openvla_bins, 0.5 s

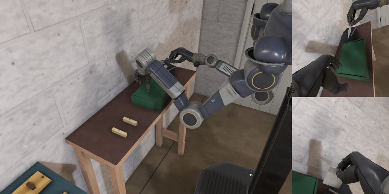R 147 -214 1306, -70 34 63, -48 -88 -5, 0, tips 15 41 123, 21 52 125, 4 54 125, -13 52 121, -27 49 109. L 4 -56 1131, 4 81 58, 15 57 -81, 56, tips 15 -11 125, 21 -83 125, 4 -82 125, -12 -83 122, -28 -85 109. Base. Camera 767, -4 -81 -58

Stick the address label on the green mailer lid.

79 173 74 117 83 105 0 128 128 128 128 129 129 128 127 127 128 128 128 128 128 128 128 128 128 128 128 128 150 128 128 128 128 128 128 128 128 128 128 128 128 128 128 128 128 128 128
